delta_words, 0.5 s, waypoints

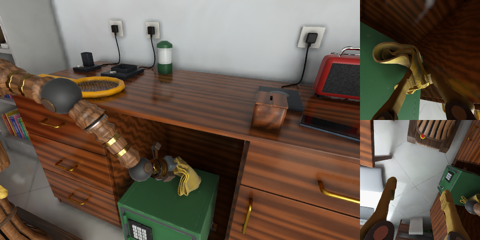R -345 285 197, 0 100 0, 37 0 93, 100. L 15 527 588, 62 49 61, 62 -78 -1, 10. Camera 1043, 1 48 88, 100 -1 0

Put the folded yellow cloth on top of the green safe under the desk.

R right 0 tipaway 0 L left 74 down 73 near 16 tipnear 3 tipleft 14 close 5
